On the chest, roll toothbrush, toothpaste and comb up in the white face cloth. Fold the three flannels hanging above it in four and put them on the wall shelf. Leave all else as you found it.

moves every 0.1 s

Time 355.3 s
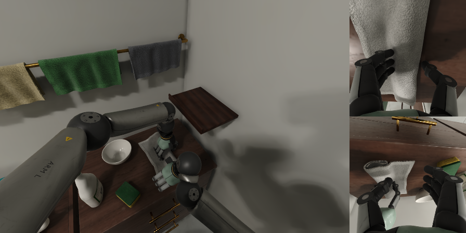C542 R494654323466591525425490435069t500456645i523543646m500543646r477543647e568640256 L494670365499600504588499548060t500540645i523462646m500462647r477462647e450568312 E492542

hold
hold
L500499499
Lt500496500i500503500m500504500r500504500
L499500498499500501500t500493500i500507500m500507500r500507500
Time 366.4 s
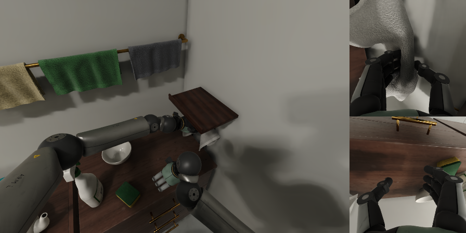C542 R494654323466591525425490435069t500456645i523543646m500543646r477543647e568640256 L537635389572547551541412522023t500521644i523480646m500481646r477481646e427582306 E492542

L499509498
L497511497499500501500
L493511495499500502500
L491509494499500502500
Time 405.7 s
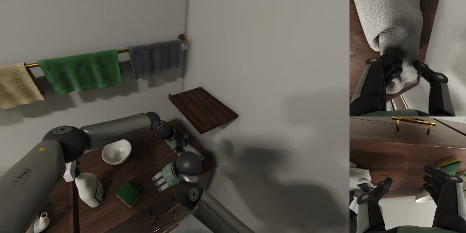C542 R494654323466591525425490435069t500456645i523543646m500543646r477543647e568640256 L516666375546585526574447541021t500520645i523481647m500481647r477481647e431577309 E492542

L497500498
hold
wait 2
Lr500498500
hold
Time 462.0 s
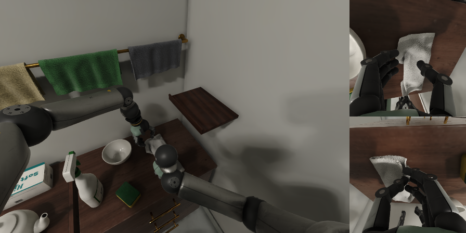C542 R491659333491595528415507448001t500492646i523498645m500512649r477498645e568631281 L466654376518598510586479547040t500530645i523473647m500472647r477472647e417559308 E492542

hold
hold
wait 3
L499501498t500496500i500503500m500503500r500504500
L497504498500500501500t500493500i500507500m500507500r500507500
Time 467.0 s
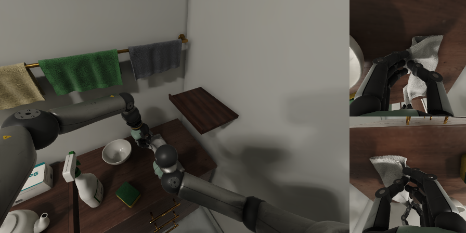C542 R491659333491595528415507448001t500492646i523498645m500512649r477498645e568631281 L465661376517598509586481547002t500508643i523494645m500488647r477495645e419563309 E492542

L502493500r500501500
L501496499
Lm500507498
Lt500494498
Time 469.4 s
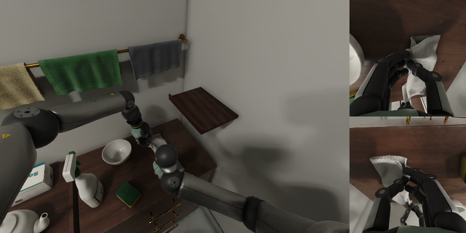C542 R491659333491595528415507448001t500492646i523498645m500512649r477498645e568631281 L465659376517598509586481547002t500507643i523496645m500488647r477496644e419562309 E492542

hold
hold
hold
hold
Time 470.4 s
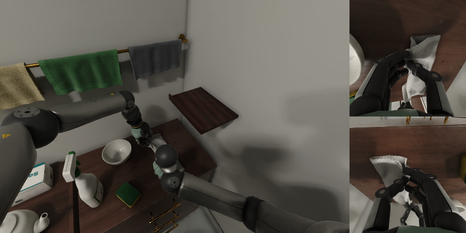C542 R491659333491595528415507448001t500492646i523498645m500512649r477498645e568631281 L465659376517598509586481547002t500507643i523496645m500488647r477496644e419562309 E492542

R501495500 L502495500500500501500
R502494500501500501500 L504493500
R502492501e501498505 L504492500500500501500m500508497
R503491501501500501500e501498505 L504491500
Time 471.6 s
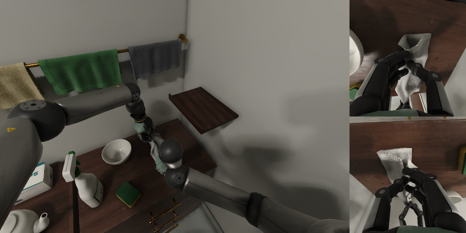C542 R493652335487594530415505448001t500492646i523498645m500512649r477498645e571630284 L469652378514599508587484547001t500507643i523496645m500488647r477496644e425557310 E492542

hold
hold
hold
hold
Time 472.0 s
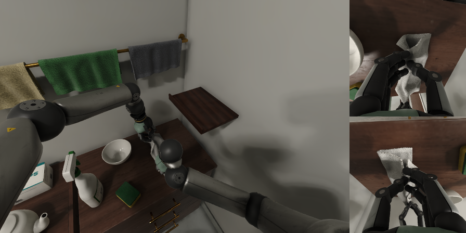C542 R493652335487594531415505448001t500492646i523498645m500512649r477498645e570630284 L469652378514599508587484547001t500507643i523496645m500488647r477496644e425557310 E492542

hold
hold
hold
hold
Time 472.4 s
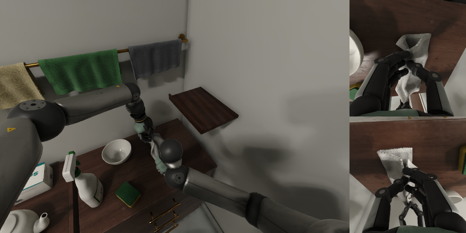C542 R493652335487594530415505448001t500492646i523498645m500512649r477498645e570630284 L469652378514599508587484547001t500507643i523496645m500488647r477496644e425557310 E492542

hold
hold
R502497500501500501500 L503496499
R504494501502501502500 L505494500
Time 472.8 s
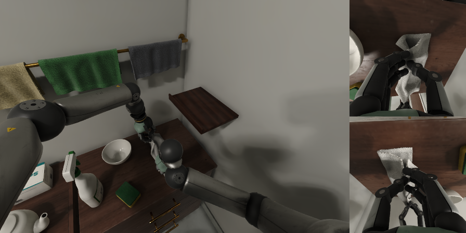C542 R493652335487594531415505448001t500492646i523498645m500512649r477498645e571630284 L470652378514599508587484547001t500507643i523496645m500488647r477496644e425557311 E492542

R507492503503502502500 L508492502500500499500
R510490504503503502500 L510490502501500498500
R512490505504503503500 L512490503502500497500
R512491506505504504500 L513491504502500497500
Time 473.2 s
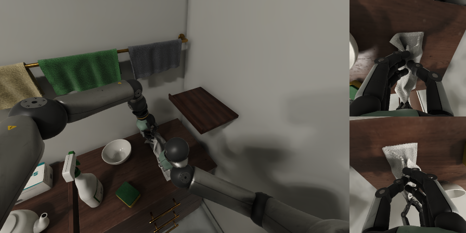C542 R497648337484592536413504451001t500492646i523498645m500512649r477498645e575629283 L474648380516598509586481547001t500507643i523496645m500488647r477496644e426556311 E492542

R513494506504504503500 L514493504502500497500
R514495506504504503500e510499497 L515495504502500496500
R515497506504504503500 L515497504502500495500
R514498506504504502500 L514498504503500495500
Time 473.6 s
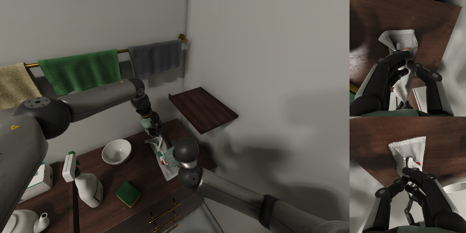C542 R503646341482589542410502457001t500493646i523498645m500512649r477498645e580629281 L480646382522597512585475546001t500507643i523496645m500488647r477496644e428556311 E492542

R514499506504504502500 L514498504504500494500
R513498506504504502500 L513498504504500494500
R510499504503503501500 L510499502503500495500
R507499503502502500500 L507500501502500496500
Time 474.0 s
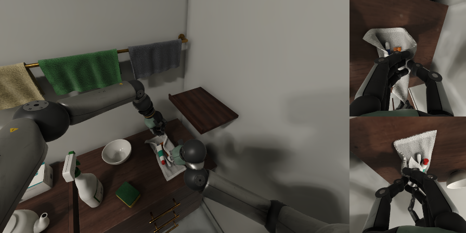C542 R508646344482586548408502462001t500493646i523498645m500512649r477498645e584630278 L486646384529594517583467545001t500507643i523496645m500488647r477496644e426558311 E492542

R504499501 L504500500
hold
L500498499
hold
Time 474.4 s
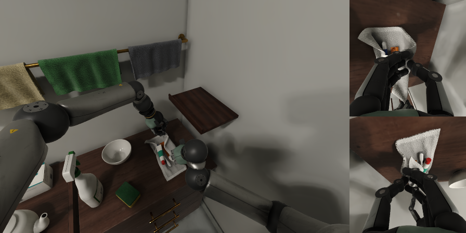C542 R510646344482586549407502463001t500493646i523498645m500512649r477498645e584630278 L487646385531593518582464545001t500507643i523496645m500488647r477496644e426559311 E492542

hold
hold
R499499498500500501500
R498499498
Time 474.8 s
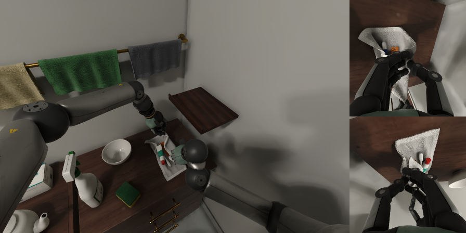C542 R509646344482586548407501463001t500493646i523498645m500512649r477498645e584630277 L487646385531593518582464545001t500507643i523496645m500488647r477496644e426559311 E492542

hold
hold
hold
R499498498 L498498498500500501500
R498496497 L497496498499500501500
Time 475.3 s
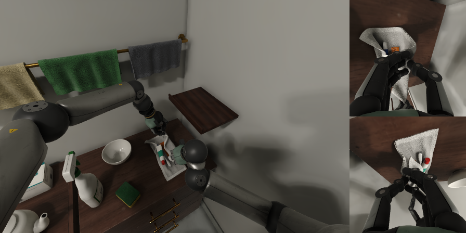C542 R509646344482585549407501463001t500493646i523498645m500512649r477498645e584630277 L487645385531594517582465545001t500507643i523496645m500488647r477496644e426559311 E492542

R497493496 L497493498499500502500
R497492495501499500500 L496492498499500503500
R497491495 L496491497498500503500
R496491495 L496490497498500502500
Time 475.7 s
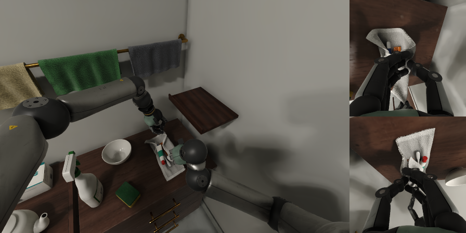C542 R508643343481585549408502462001t500493646i523498645m500512649r477498645e586628280 L485642384527595515583469546001t500507643i523496645m500488647r477496644e428556311 E492542

R496490495501499500500 L495490497499500502500
R496490495501499501500 L495491498499500502500
R496490495 L495491497499500502500
R496490496501499500500 L496490497499500502500
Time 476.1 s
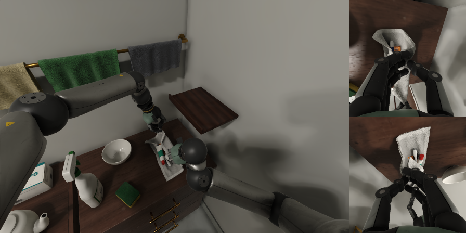C542 R506639341480584550408502461001t500493646i523498645m500512649r477498645e587627283 L483638384524596513584472546001t500507643i523496645m500488647r477496644e428553311 E492542

R497490496501499500500 L496490498
R497491496e499496507 L496491497499500501500
R497493496500499500500e499497506 L497493497500500501500
R498494497 L498494498500500501500
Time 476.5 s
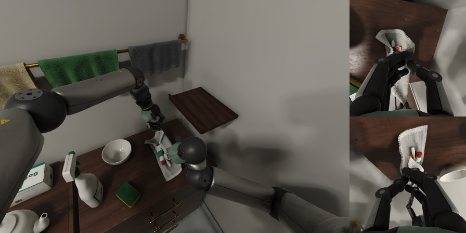C542 R505636340480584550409502460001t500493646i523498645m500512649r477498645e587624286 L482635383523597513585474546001t500507643i523496645m500488647r477496644e428551311 E492542

hold
R500498499501500501500
hold
R500499499500500500500
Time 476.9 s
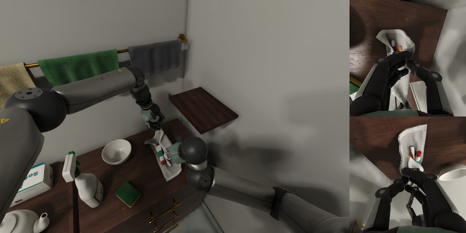C542 R505635340479584551409501460001t500493646i523498645m500512649r477498645e587624286 L482635383523597512585474546001t500507643i523496645m500488647r477496644e428550311 E492542

hold
hold
R501502500 L502502499501500499500
R504505502499500501500 L505505500502500498500
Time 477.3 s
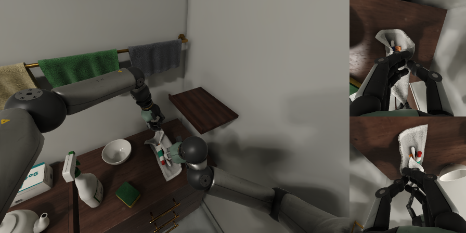C542 R506636341479584550409501459001t500493646i523498645m500512649r477498645e587625286 L482636383523596513585473546001t500507643i523496645m500488647r477496644e428551311 E492542

R508508503498501503500 L508508501502500496500
R510510504498502503500 L511510503502500495500
R512512505499502501500 L513512503503500494500
R513511506500502500500 L514511504504500494500
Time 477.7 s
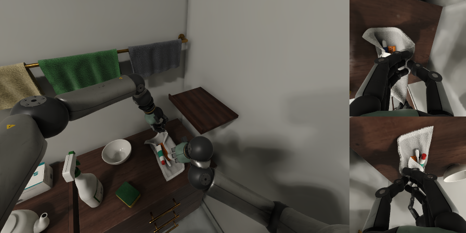C542 R510641343477584548408497461001t500493646i523498645m500512649r477498645e584630277 L487641385531594517582465545001t500507643i523496645m500488647r477496644e427555311 E492542

R514510506502503500500 L513510504504500493500
R514510506503504500500 L514509504504500492500
R514509506504504500500e497506486 L514509505505500492500
R514508506504504499500e495507485 L514508506505500493500
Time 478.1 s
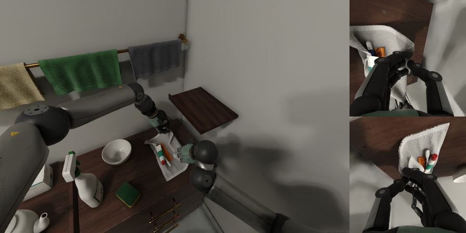C542 R517645346479582553406498466001t500493646i523498645m500512649r477498645e583633270 L494645388541589523578454543001t500508644i523496645m500488647r477496644e425561311 E492542

R514509505504504498500e492508480 L513510505504500494500
R514511505503504498500e488509477 L514510505503500494500
R513511505502504498500e486509479 L514511505503500494500
R512511505502504498500e486508483 L513511505503500495500
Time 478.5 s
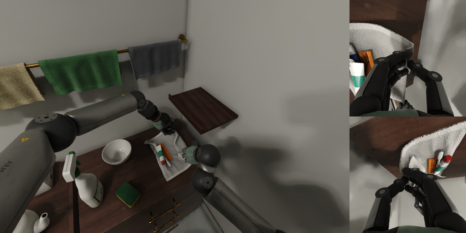C542 R523650349484581557404501472001t500493646i523498645m500512649r477498645e579637261 L500650391548584526573445540001t500508644i523496645m500488647r477496644e427567310 E492542

R511511505502504498500 L512511505503500496500
R511512504502504498500 L512512504502500496500
R511513504501503498500 L512513505502500497500
R511514503501503498500 L512513504502500498500t500493497
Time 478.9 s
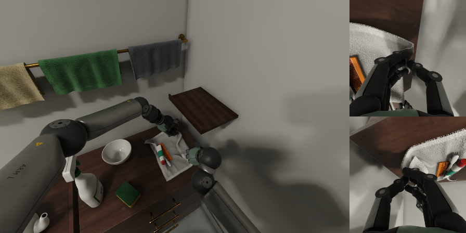C542 R528656352489580559403504476001t500493646i523498645m500512649r477498645e571640252 L506656394552580529571441538001t500508644i523496645m500488647r477496644e432573310 E492542

R510515503501503498500 L511513504501500498500
R509515503500503499500e474502482 L510514504501500498500
R509515503499503499500e478501488 L509514503
R508514502499502498500e485500494 L508514503
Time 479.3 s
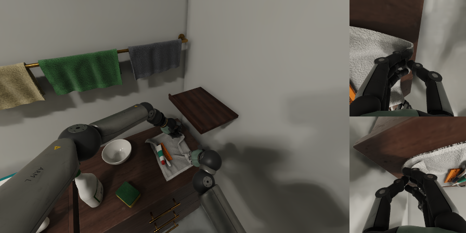C542 R532663354493581559402506480001t500493646i523498645m500512649r477498645e561641243 L510663396554579529569439538001t500508644i523496645m500488647r477496644e441577310 E492542

R506511501499501499500e491499498 L506511502
R504507501499501499500e495499500 L504508501
R502503500e497499501 L502503500
hold
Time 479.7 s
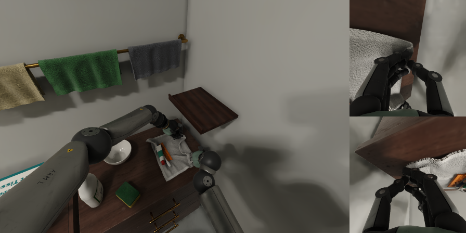C542 R534666355495582558402507481001t500493646i523498645m500512649r477498645e558641242 L512666397554579529569439538001t500508644i523496645m500488647r477496644e448579309 E492542

hold
hold
hold
hold
hold
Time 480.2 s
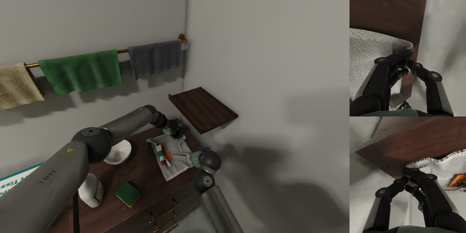C542 R533666355495581558402507481001t500493646i523498645m500512649r477498645e558641242 L512666397554579530569439538001t500508644i523496645m500488647r477496644e448579309 E492542

L499498497
hold
hold
hold
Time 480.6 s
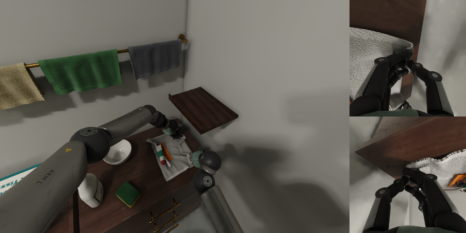C542 R534666355495581558402507481001t500493646i523498645m500512649r477498645e558641242 L511666397554579530569439538001t500508644i523496645m500488647r477496644e447579309 E492542

Rm500488496
Rt500504497i500506501m500494497r500506501 Lt500499498i500495500m500502498r500495501
Rt500491499i500517502m500505498r500517502 Lt500510500i500486501m500493499r500486502
Rt500482499i500519501m500512498r500519501 Lt500518501i500481502m500488500r500481502
Rt500480500i500523501m500514499r500521501 Lt500518501i500484501m500487500r500483501
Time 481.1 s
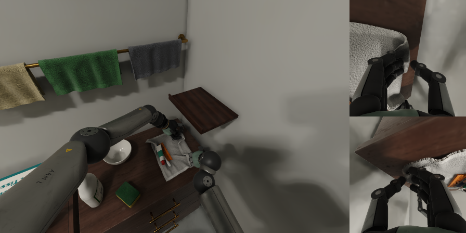C542 R533666354495581558402507481018t500483645i523513646m500518647r477513646e558641242 L511666397554579530569439538020t500518644i523482646m500481646r477482646e447579309 E492542

Rt500486500m500510500 Lt500512501m500492500
Rt500493500i500509501
Rt500498500i500503500m500501500 Li500498500m500499500
hold
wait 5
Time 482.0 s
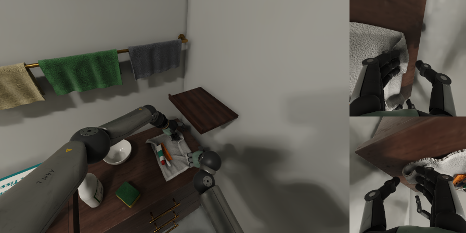C542 R533666355495581558402507481034t500473645i523525647m500525647r477525647e558641242 L511666397554579530569439538033t500527645i523475646m500475646r477475646e447579309 E492542

R499498499 L499498498
R499494499 L499493498
R499488499 L499487498
R497481498501499500500 L497480497500500501500
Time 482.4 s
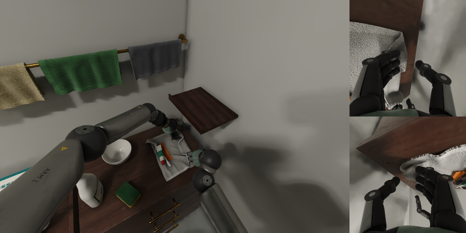C542 R533663354495581558402507481034t500473645i523525647m500525647r477525647e562641245 L511662397553579529570439538033t500527645i523475646m500475646r477475646e445578310 E492542

R494478496501497501500 L494476496499500502500
R489478494500496501500 L488478493497500504500
R483482492498496501500 L482483490496500506500
R480487491497495502500 L478487489496500507500
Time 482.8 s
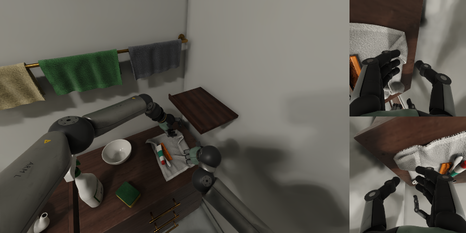C542 R528655352490582557403506475034t500473645i523525647m500525647r477525647e577638258 L505654394548584526574446540033t500527645i523475646m500475646r477475646e437571311 E492542

R478490490496495502500 L477491488496500508500
R475491488495495502500 L475492487496500508500
R477492488496495501500 L475494487496500508500
R476495488496494500500e500494520 L475497487495500508500
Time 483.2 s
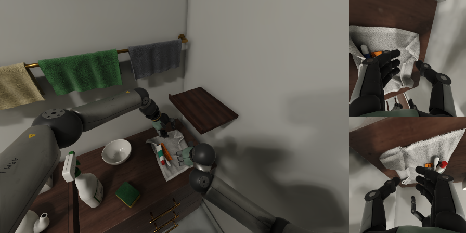C542 R518652347485585551405502468034t500473645i523525647m500525647r477525647e583634267 L494651389537590521579457543033t500527645i523475646m500475646r477475646e432565311 E492542

R475497488496494499500e497493521 L476498486495500508500
R476498488495495498500e494494519 L476499487495500508500
R476498488495495498500e491495516 L476499487496500508500
R476499487495495498500 L476499486496500508500
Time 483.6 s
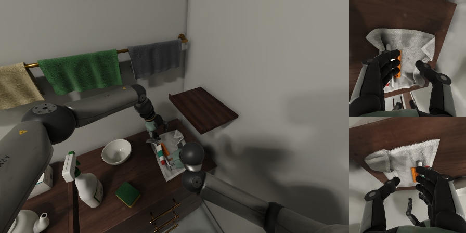C542 R507652342484589543408503460034t500473645i523525647m500525647r477525647e582631277 L484651384526595515584470546033t500527645i523475646m500475646r477475646e429561311 E492542

R476499487495495497500 L477499486495500508500
R477500488494495496500 L477499487495500508500
R479501489494495496500 L478498488496500507500
R482501491495496497500 L482499489497500506500
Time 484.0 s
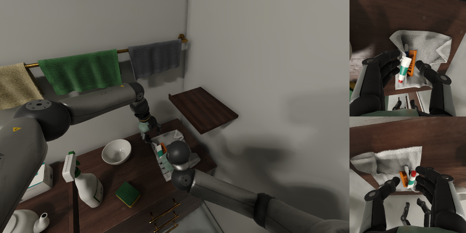C542 R498653337487593535412505454034t500473645i523525647m500525647r477525647e576629283 L474651378515598509586483548033t500527645i523475646m500475646r477475646e427558311 E492542

R487500493497497498500 L487499491498500504500
R494500495 L494499495499500502500
hold
R500499499500500500500
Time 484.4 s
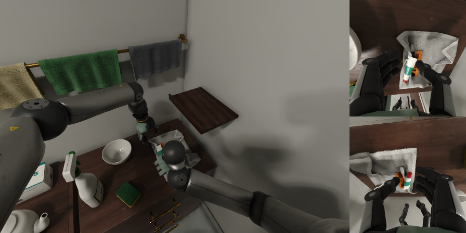C542 R496653336487594533413505452034t500473645i523525647m500525647r477525647e573629284 L471651377513599507587486548033t500527645i523475646m500475646r477475646e426557311 E492542

hold
hold
hold
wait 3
R499499503500501499500t500497500i500503500m500503500r500503500 L499501500500500501500t500504500i500496500m500496500r500496500
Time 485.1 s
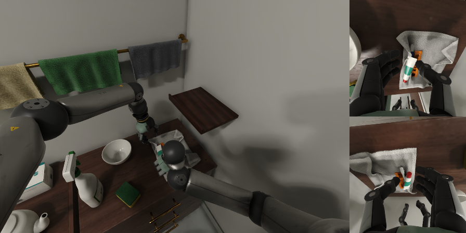C542 R495653336488594533413505452034t500473645i523525647m500525647r477525647e573629285 L472651377513599507587486548033t500527645i523475646m500475646r477475646e427557311 E492542

R496499508499502499500 L497503502t500505500i500495500m500495500r500495500
R494500513499502498500i500502500r500503500 L495505504499500501500
R492501516499503498500 L493506505499500501500
R491501518499504498500 L493508506
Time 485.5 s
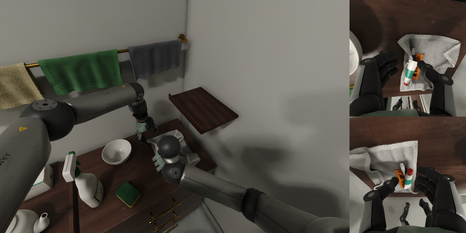C542 R493653341491595531411507455040t500471645i523528647m500528647r477528647e567628287 L469654379511599506587488548042t500531645i523471646m500471646r477470646e430558312 E492542

R491502518499504497500e479494511 L493509506500500501500
R492504517498504497500e478494510 L493511505
R492505517498504497500 L495512504500500501500
R492507517498504497500 L497513502500500501500
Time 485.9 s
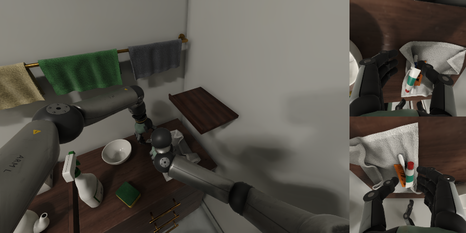C542 R489655349498596529409510460040t500470645i523528647m500528647r477528647e559626291 L467659382510599505587489548043t500531645i523470646m500470646r477470646e435562312 E492542

R493508516497504497500 L498514501
R494513512497504497500 L499515500
R495516510497504497500 L500514500
R498518506497503497500 L500513499
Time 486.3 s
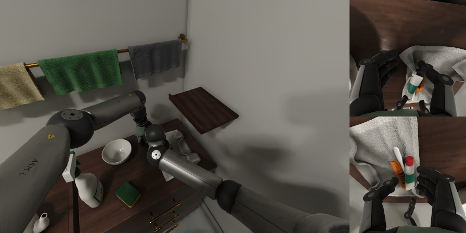C542 R487660355503597525407512465040t500470645i523528647m500528647r477528647e549624292 L466665383509599505587489548043t500531645i523470646m500470646r477470646e440566312 E492542

R499518503498502498500 L500510499
R500515500499501499500 L500508498
R500510499499501499500 L500505498
R500504499 L500502498
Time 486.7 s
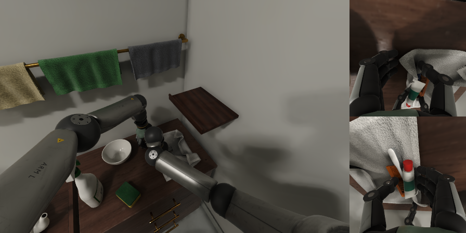C542 R486668357507598521407514467040t500470645i523528647m500528647r477528647e545625289 L466670383509599505587489548043t500531645i523470646m500470646r477470646e443569311 E492542

hold
R501499499 L500499497
hold
hold
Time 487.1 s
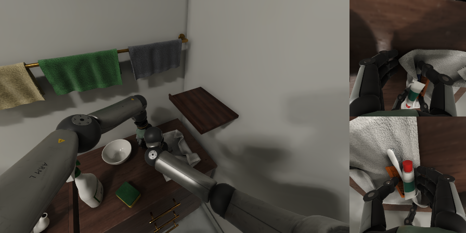C542 R486668357507598521406514467040t500470645i523528647m500528647r477528647e545625289 L466670383509599505587489548043t500531645i523470646m500470646r477470646e443570311 E492542

hold
R501499500 L500498497
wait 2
R501499499 L500499497
hold
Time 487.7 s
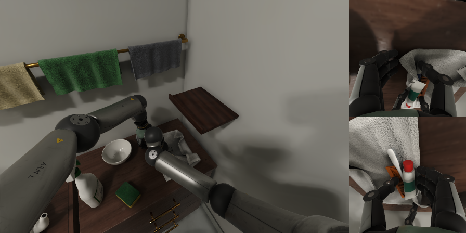C542 R486668357507598521406514467040t500470645i523528647m500528647r477528647e545625289 L466670383509599506587489548043t500531645i523470646m500470646r477470646e442569311 E492542

hold
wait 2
R500499499500500502500t500504500i500497500m500496500r500496500 Lt500497500i500503500m500503500r500503500
R500500499499500504500t500506500i500495500m500494500r500495500 Lt500495500i500505500m500505500r500505500
R500500499498500504500i500495500r500495500
